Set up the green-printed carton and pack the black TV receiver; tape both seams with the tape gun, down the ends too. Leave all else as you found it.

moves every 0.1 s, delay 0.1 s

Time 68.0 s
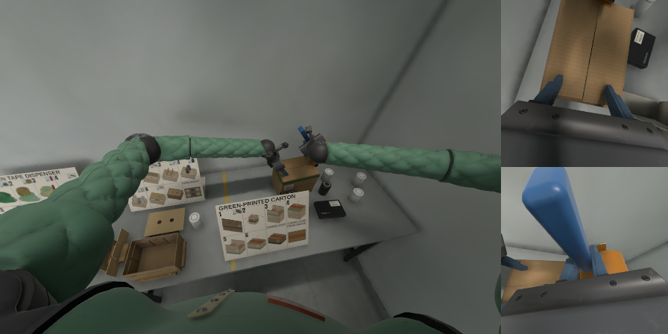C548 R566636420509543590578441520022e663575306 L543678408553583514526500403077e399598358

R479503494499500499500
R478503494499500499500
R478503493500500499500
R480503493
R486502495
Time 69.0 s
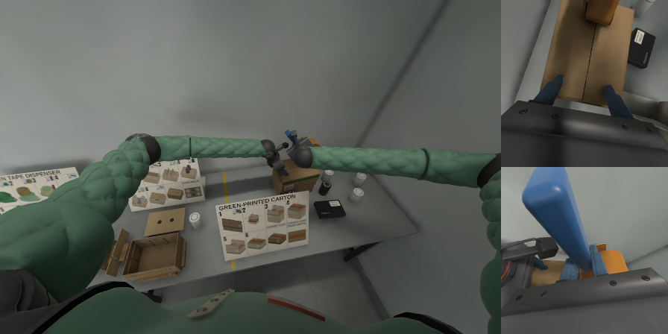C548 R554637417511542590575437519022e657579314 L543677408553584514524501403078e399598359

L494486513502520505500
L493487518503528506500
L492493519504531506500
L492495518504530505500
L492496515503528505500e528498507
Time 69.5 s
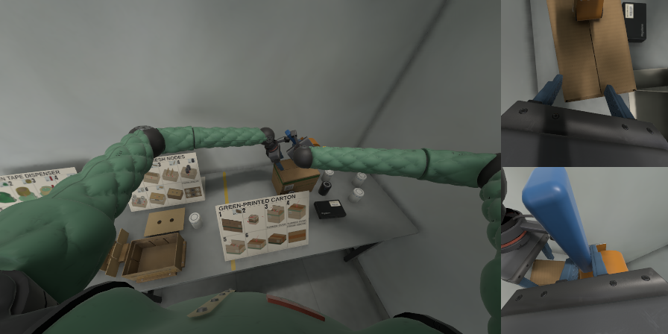C548 R554637416512542590575437519022e657578313 L540673417547588495479506402078e405592362

L494497514503527505500
L498498512504528506500
L503500509504528506500
L507500506504530506500
L509502503504530506500e551498506
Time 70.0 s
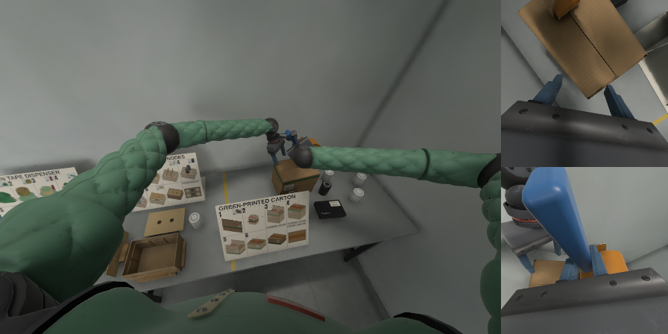C548 R554637416511542590575437519022e657578313 L540673423531593480434506425078e420590365

L511503502504530506500e553497504
L510503502504529506500e553497503
L510503502503529506500
L510502502503527506500
L506503501503517503500
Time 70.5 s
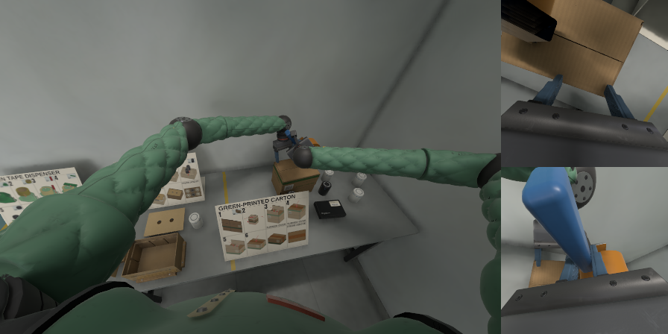C548 R554637416511542590575437519022e656578313 L546676424509596474405501468078e441587367

L501505499
L497506499501501500500
R497501499499500501500 L498505499
L499506499
R497502498499500501500 L499507499
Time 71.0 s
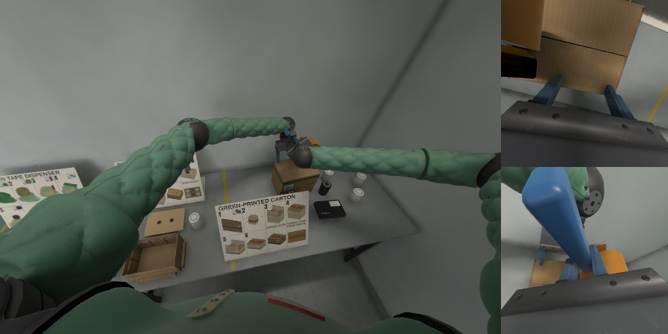C548 R554637416511542590575437520022e656578313 L547678425507597476403500474078e443588366

R489506496500500496500
R478511493502500491500
R470514493502500488500 L499507499
R469515493502500489500
R470516493502500490500
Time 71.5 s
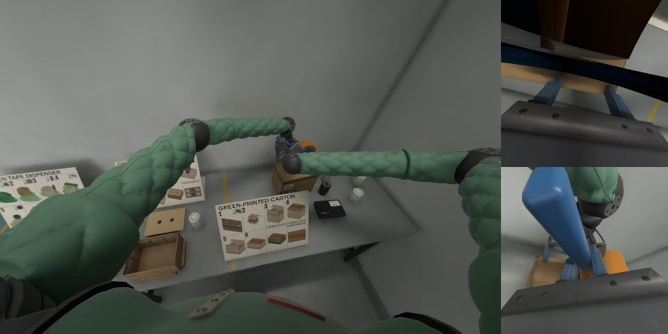C548 R544641414519535592563424516022e646583323 L547678426507597476403500474078e444588367

R471517492502500490500e469513523
R472517492502500491500e469512522 L500507497
R471516491501500492500
R469511491500500496500
R467505490
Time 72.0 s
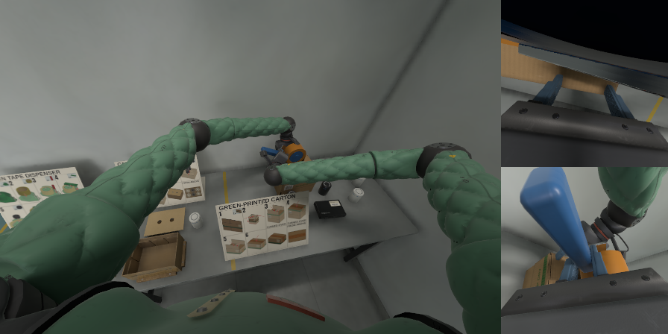C548 R531648410525525593546412512022e631588334 L547678426506597476403500474078e445588367

R465501490
R465501490
R466500491
R466501490
R466500491
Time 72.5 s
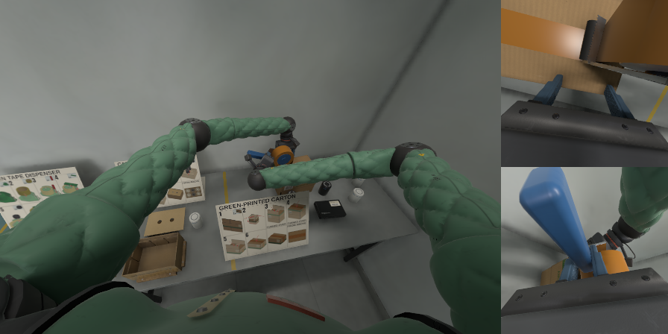C548 R514649406525525593546412512022e618593340 L547678426506597476403500474078e445588367

R465501490
R465501490
R467500490
R478493494498499505500
R489488497498499506500
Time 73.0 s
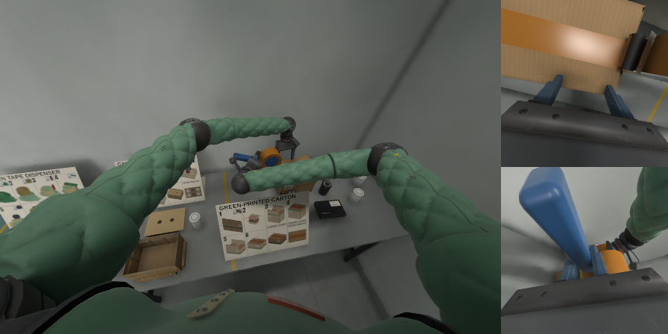C548 R499648402524527593548413513022e606597344 L548678425507597476403500474078e446588367

R497489498499500504500
R497496497500500503500
R499500499500500502500
R504502500500500501500
R508502501
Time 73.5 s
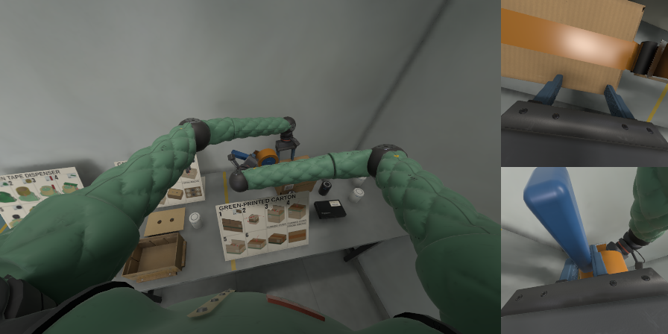C548 R498647401522531593554417515022e607598343 L547678425507597476403500474078e445588366

R509502501
R506500501
hold
hold
hold
R502504500
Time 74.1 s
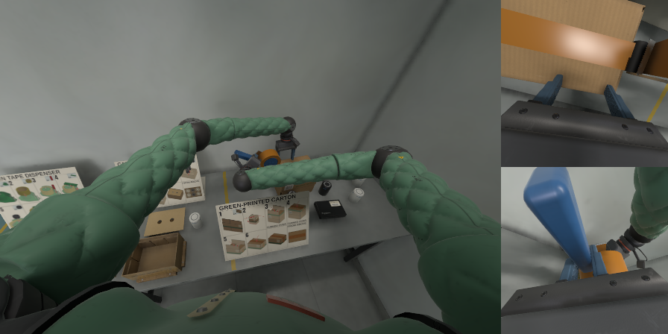C548 R501648402521531593555418515022e610598342 L548678425507597476403500474078e445588366

R505510500
R505514500
R503514500
R502515500
R502514500
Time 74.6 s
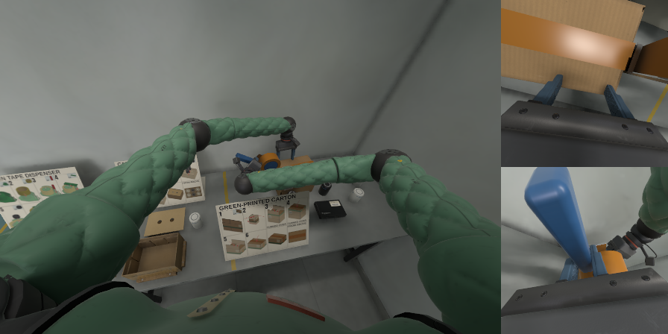C548 R501655402521532593556419515022e610602341 L548678425507597476403500474078e445588366

R506506501500500499500
R509496502500500502500
R511491502499501504500
R510490502499501504500
R510490502499500504500
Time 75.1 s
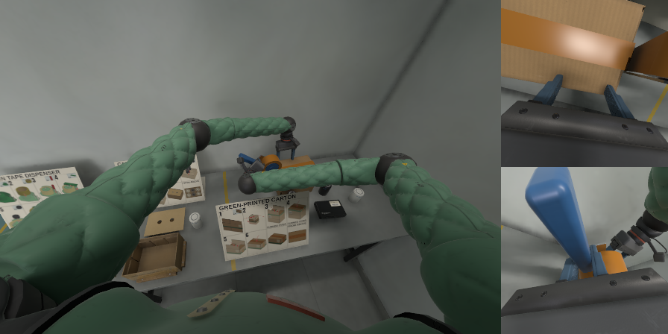C548 R505656403518536592564425517022e615602338 L547678425507597476403500474078e445588366

R510490502499500504500
R509490502499500504500
R509490502499500504500
R508490502499500504500
R508491501499501504500
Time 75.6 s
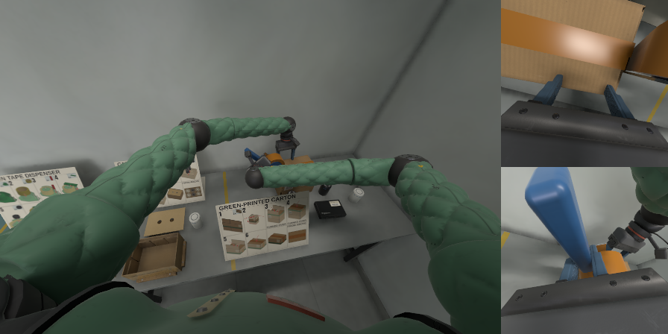C548 R509652404512541590573435520022e623601334 L547678425507597476403500474078e445588366

R505493500
R502495500501500499500
hold
hold
R490495497e489498508 L499478497e504491502
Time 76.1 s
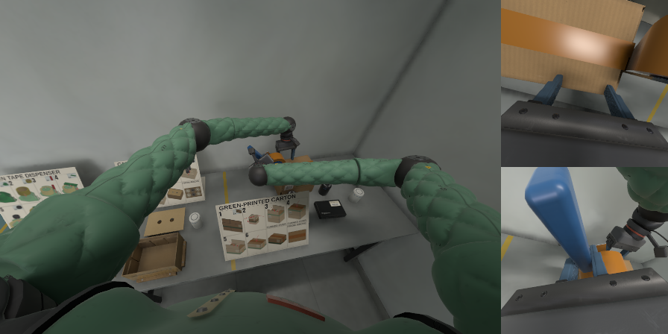C548 R511650405511543590575437521022e625600333 L547678425507597476403500474078e445588367

R479490494e480499512 L499454497e498478507
R469478491e475497516 L499454499
R468470490e477495515
R480477492e486495510
R492490496e496499503
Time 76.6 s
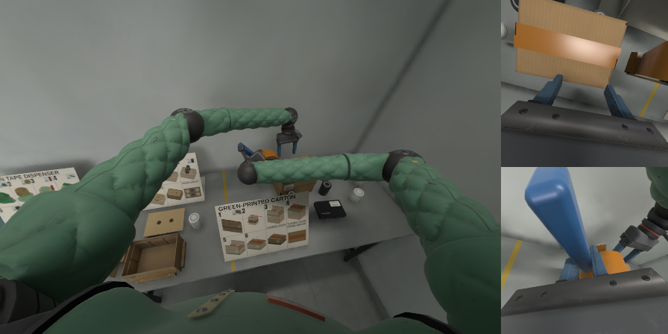C548 R499642401512542590574436520022e616598338 L547665424507597476403500474078e441580368

Re500501500 L500499499
hold
hold
hold
R498498498e498491505
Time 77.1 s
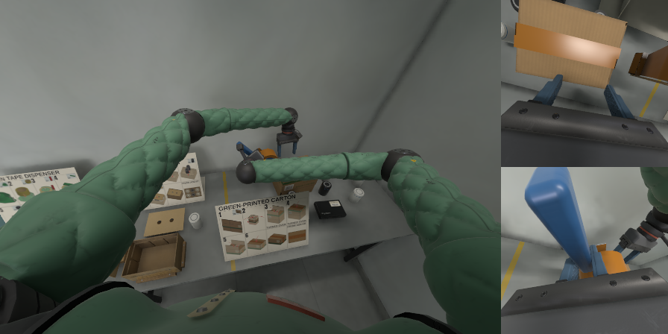C548 R499642401511542590574436520022e615599338 L547666424507597476403500474078e440580368

Re495478511
Re493468515
Re492464516
Re490462516
Re489462515
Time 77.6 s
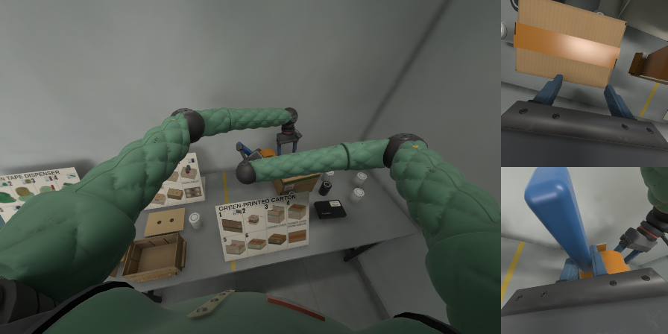C548 R499642401511542590575436520022e613583344 L547665424507597476403500474078e441580368

Re488463514
Re485462514
Re483463513
Re482463512
Re481463511
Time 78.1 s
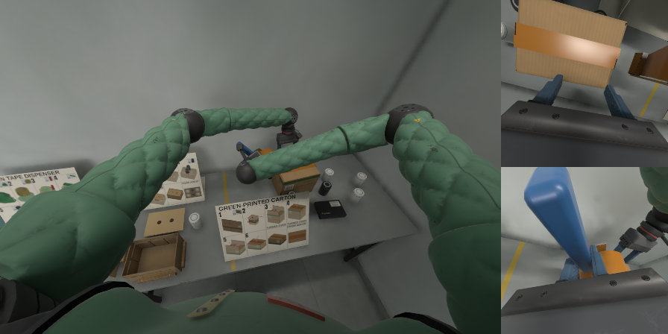C548 R499642401511542590575436520022e605564351 L547665424507597476403500474078e441580368

Re479464510
Re478463508
Re477465507
Re480471506
Re481472505
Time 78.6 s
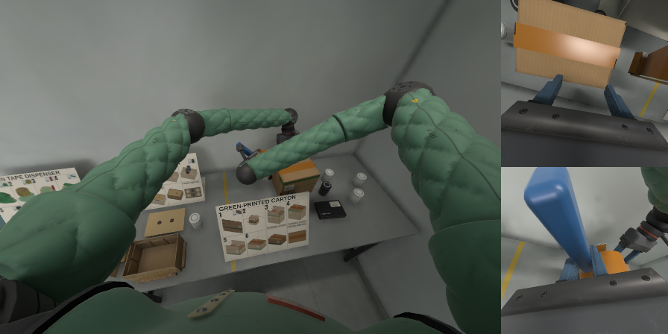C548 R499642401512542590574436520022e600554354 L547666424507597476403500474078e441581367

Re480471505
Re480471505
Re480471506
Re480471506
Re480471506
Re480471506
R497504498495503504500 L493485495499496502500
R493515496487508512500e490491504 L482463488498489504500
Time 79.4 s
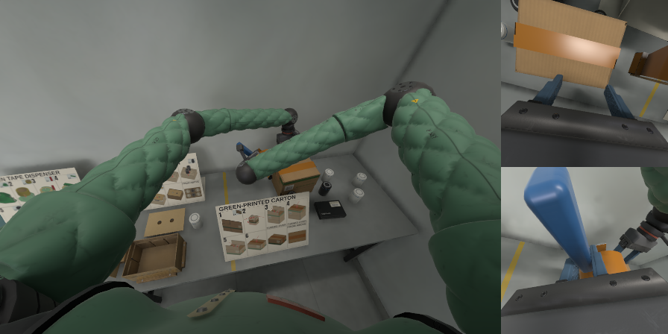C548 R499643401512542590575437520022e600555353 L547666424507597475404500474078e440580368

R489524493481511517500e496500502 L473445483497484506500
R485523492480511519500e504517498 L469440480497483506500
R487527491478512519500e514534494 L470439479496483507500
R488524493479512520500e514532493 L472438480496482507500
R487525492478512521500e513535492 L472439479496482507500
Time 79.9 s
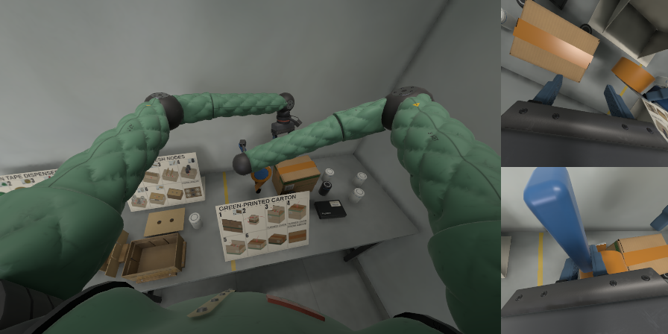C548 R494655398508574567594472519022e604562352 L534638415504596472415489449078e421563369

R487528492476514522500e513537491 L469436478496480507500e469469496
R486528494475515521500e509538491 L467435476497479506500e465469495
R486526496475514519500e505537491 L466438476497478504500e464472491
R487524497476514517500e501536492 L465444476498478502500e460477489
R489522499476514514500e497533494 L466450476499478501500e458480488
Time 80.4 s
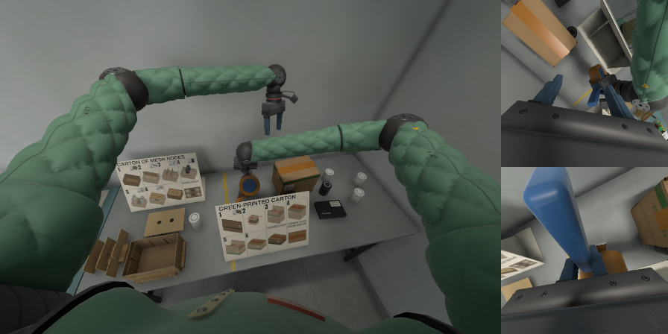C548 R487670396489595530599513496022e609580347 L518608404506595469441479422078e397546365

R491521502477514511500e491532496 L468458476500478499500e457485486
R493520505477514509500e487531497 L469463477502477498500e455487482
R495519507477514507500e482530498 L469468478503477496500e453491478
R496517509477513505500e477528500 L469474478504478494500e451495476
R498519511476513503500e470528501 L467478477506476493500
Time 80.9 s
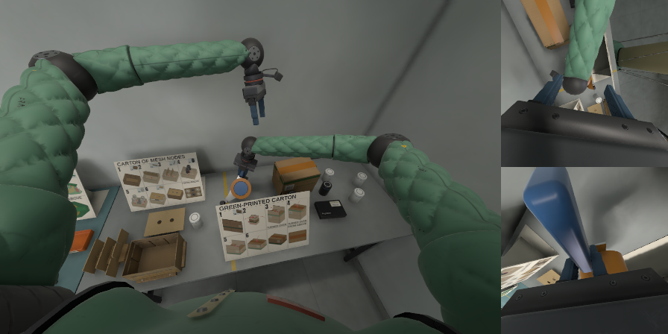C548 R483681398475597494591521464022e604593345 L502589393520595478475484405078e371537353

R498520512474513502500e463529502 L465481475508474491500
R499523512475513501500e460531501 L462480473509472490500
R498524510480511501500e460530500 L460480473510472490500
R499527507485508501500e461527499 L469484479508477492500
R501528505491505501500e465523498 L487491488
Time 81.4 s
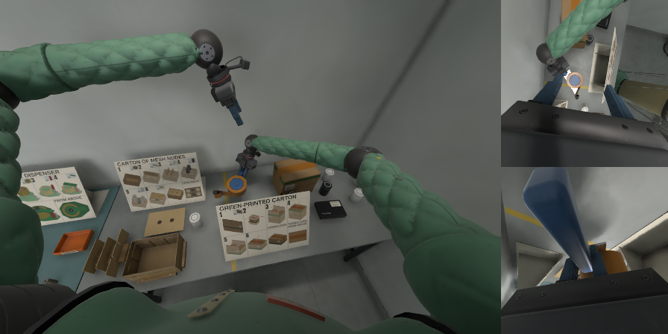C548 R482694405468587463580504440022e590606345 L483580381540592508521500402078e342535330

R502532502495503501500e467523498 L501497497500497499500
R503535502e468524497
R502536500499500500500e468522496 L503500500
R501535498e467521496
R499526497e470517496
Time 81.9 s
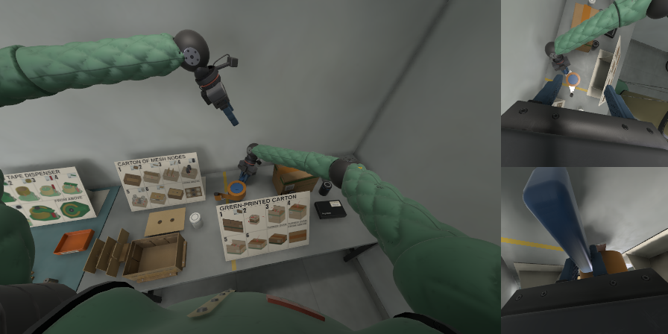C548 R482712406466584458578500437022e580616343 L481579380541591511526500404078e340535329

R500511497e478511498
Re483505501
hold
R502497500499500501500
R501497500498500501500
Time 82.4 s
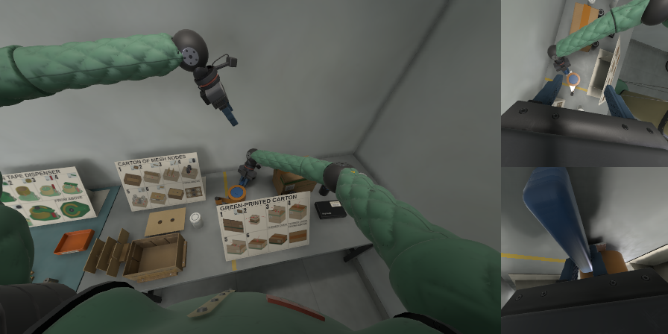C548 R482718406466585459578500437022e579618342 L481579380541591511526500403078e341535330

hold
hold
R501497498
hold
R503497498499500501500 L503498498
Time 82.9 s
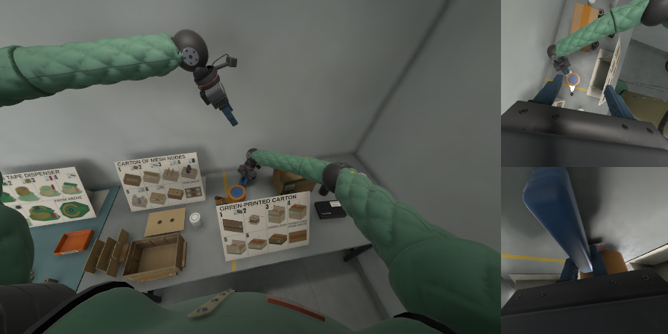C548 R482718406466584458578500437022e578618342 L481579380541591511526500403078e341535329

R504496498
hold
hold
hold
hold
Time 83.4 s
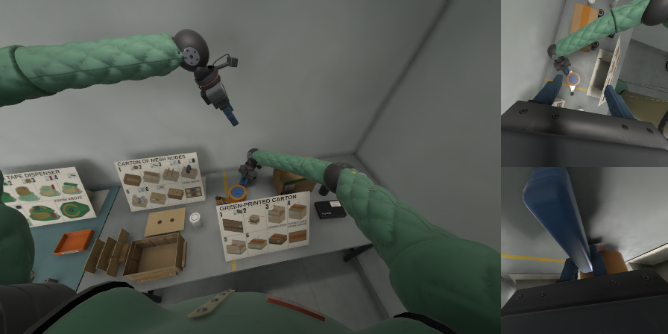C548 R483718406465584458578500437022e579618342 L481579380541591511526500403078e341535330

R501498499
R501500499
R501502499
R501502498 L502498498
R501501499
